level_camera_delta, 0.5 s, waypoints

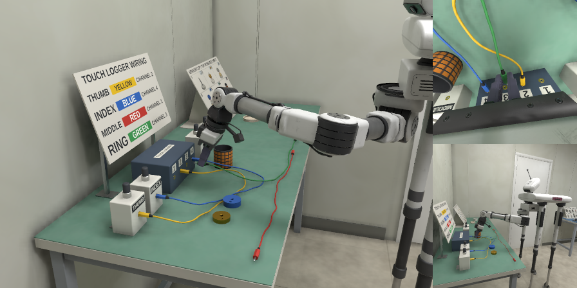R -47 495 1158, -33 94 10, -29 0 -96, 12. Base. Camera 563, 0 35 94, 100 1 0

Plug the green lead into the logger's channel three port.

R492513507500500500489 B500500500
